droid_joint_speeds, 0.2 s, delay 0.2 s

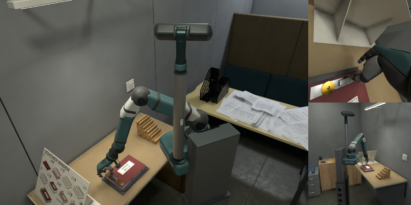R joints -74 53 108 -14 0, 195 528 79, -2 -7 -100, 27 96 -7, 28, tips 13 17 124, 15 75 125, 6 44 74. Torso joints 879. Base. Camera -771 536 1188, 79 -28 -54, -36 -93 -4

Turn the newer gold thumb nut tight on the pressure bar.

[0.16, 0.02, -0.05, 0.05, -0.01, 0.75, -0.001, 0.006, 0.001, 0.000, 0.000, 0.000, 0.000, 0.000, 0.000, 0.000, -0.001, 0.000, 0.00]
